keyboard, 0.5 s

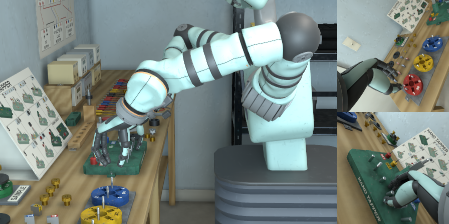R -129 578 1736, -5 100 -1, -96 -6 -28, 21, tips 13 21 104, 20 55 105, 6 55 106. L -122 400 1114, 0 100 0, 91 0 -40, 19, tips 13 -23 105, 20 -55 105, 5 -55 105. Base. Camera 617, 0 26 97, 100 1 0

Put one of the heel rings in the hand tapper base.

R> d9 r42 w28 z12 thumb 0 5 0 index 0 3 0 middle 0 3 0
